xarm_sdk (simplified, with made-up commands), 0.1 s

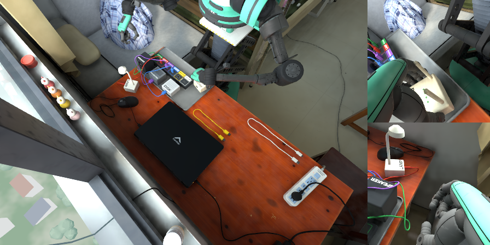R 462 -292 110, 0 37 -93, 100 0 0, 14, tips 18 26 106, 17 68 108, 6 43 75, -10 40 66, -22 39 60. L 343 153 38, -16 4 -99, 26 97 0, 63, tips 17 -8 125, 20 -86 125, 4 -86 125, -13 -86 122, -28 -88 109. Base. Camera 833 538 878, -26 -31 -91, -71 70 -3
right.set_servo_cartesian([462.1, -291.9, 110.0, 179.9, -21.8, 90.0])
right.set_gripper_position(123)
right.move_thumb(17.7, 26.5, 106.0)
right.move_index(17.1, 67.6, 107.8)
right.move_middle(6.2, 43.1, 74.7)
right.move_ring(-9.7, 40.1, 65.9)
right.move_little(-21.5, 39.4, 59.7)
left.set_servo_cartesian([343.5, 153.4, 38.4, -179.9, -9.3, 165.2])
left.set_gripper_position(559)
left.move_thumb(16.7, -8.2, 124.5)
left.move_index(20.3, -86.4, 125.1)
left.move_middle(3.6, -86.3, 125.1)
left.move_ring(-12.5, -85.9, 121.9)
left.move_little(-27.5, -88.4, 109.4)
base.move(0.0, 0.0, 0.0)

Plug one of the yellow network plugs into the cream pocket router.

right.set_servo_cartesian([462.5, -291.5, 109.8, 179.9, -21.8, 90.0])
right.set_gripper_position(129)
right.move_thumb(17.1, 24.9, 106.0)
right.move_index(17.1, 69.1, 107.8)
right.move_ring(-9.8, 40.3, 65.2)
right.move_little(-21.4, 39.4, 59.8)
left.set_servo_cartesian([343.3, 152.8, 39.2, -179.9, -9.3, 165.2])
left.set_gripper_position(424)
left.move_thumb(20.5, -67.6, 102.3)
left.move_index(19.9, -51.0, 118.2)
left.move_middle(4.7, -67.7, 121.7)
left.move_ring(-12.2, -76.8, 120.9)
left.move_little(-27.7, -86.9, 109.7)
base.move(0.0, -0.1, 0.0)
